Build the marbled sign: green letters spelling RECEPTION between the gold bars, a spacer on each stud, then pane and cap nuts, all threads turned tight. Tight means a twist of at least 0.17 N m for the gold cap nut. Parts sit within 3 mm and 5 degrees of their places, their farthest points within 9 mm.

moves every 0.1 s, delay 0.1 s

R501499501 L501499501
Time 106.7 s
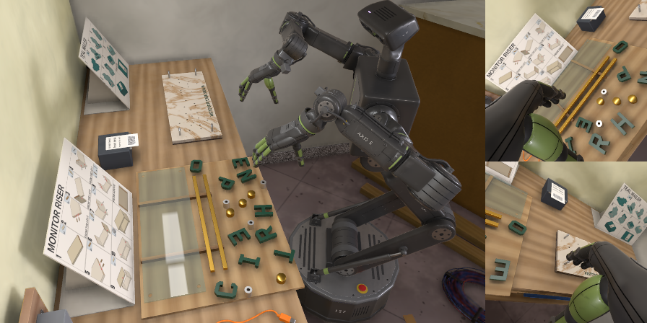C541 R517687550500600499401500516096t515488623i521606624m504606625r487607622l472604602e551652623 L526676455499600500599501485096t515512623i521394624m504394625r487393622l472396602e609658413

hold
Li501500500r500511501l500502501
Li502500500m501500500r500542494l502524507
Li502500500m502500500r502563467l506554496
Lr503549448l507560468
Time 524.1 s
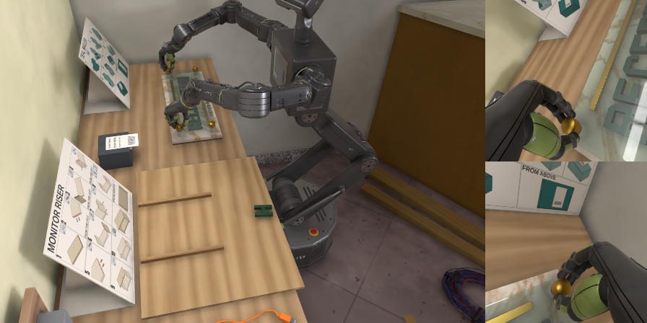C541 R416730685500600500426500567018t515530624i524564625m506562626r490543556l478542551e489675721 L441730570498600500584502446018t515470624i524437626m506437626r490457556l478458551e512663501

R501497498500534500500 L501498499501533499500e495531496
R501497498501534499500 L501498498501534499500
R501497498501537499500 L501498498500537500500
R501497498501542499500e477495466 L501498498500542500500
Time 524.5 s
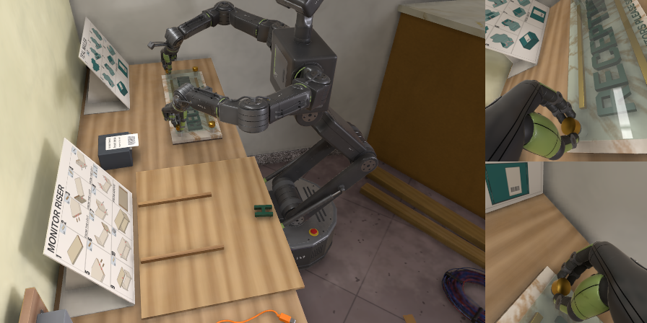C541 R416730685500600500468500595018t515530624i524564625m506562626r490543556l478542551e480675711 L441731570499600501548501412019t514471624i524438626m506437626r490457556l478458551e509675501

R501498498501547499500e477485460 L501497498500547500500
R501498498501550500500e480482458 L501497498500550500500
R501497499501550500500e483489459 L500498498500551500500
R501497499500549500500 L500497498499549500500
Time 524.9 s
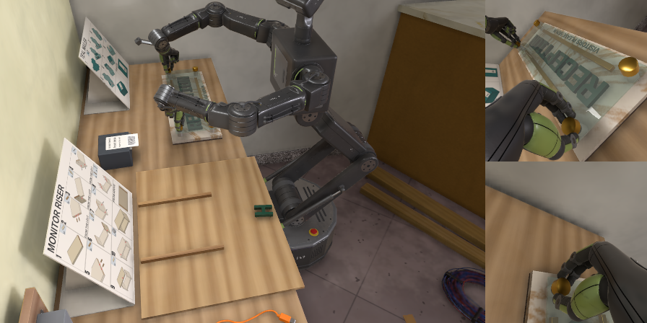C541 R416730684501600500538500592018t516530624i524564625m506562626r490543556l478542551e471669694 L441731570498600501479501402019t515471624i524437626m506437626r490457556l478458551e498681515

R501497499500543500500e487505466 L500497499499542500500
R501497499501530500500e491500471 L501497499499530500500t503486496m500507497
R501497499501517501500 L501497498500518500500
R501497499500507501500 L501497498499508500500
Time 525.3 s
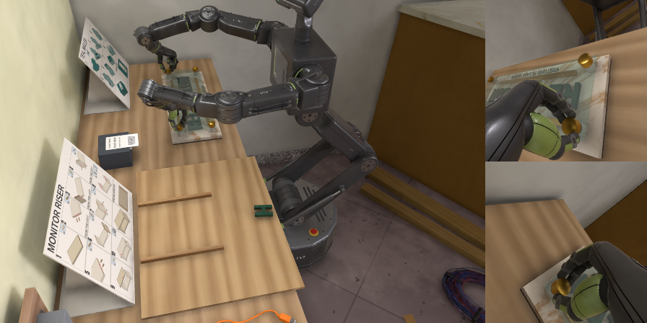C541 R415730684501600500581499558018t516530624i524564625m506562626r490543556l478542551e467670684 L441731570499600502431500428019t515471624i524438626m506437626r490457556l478458551e491681530

L501497498499502500500
R501497499500500500500
hold
hold
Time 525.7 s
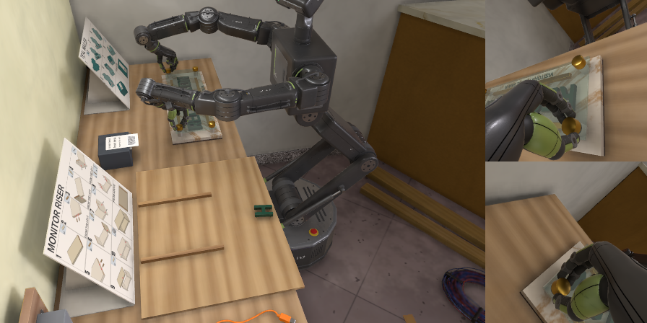C541 R415730684501600500584499555018t516530624i524564625m506562626r490543556l478542551e467671683 L441731570499600502427500431019t515471624i524438626m506437626r490457556l478458551e491681530

R501497499500498500500t501509498i499495499m500495498 L501497498499498500500t501491498i499509497m500504499
R501497499500495500500t500501500i500499500m500499500 L501497498499495500500t500499500i500502500m500501500
R502497499500490501500t500498500i500502500m500502500e502491504 L501497498500490499500t500502500i500498500m500498500
R502498499499482501500t500496500i500503500m500503500 L501498498500483499500t500504500i499496500m500496500
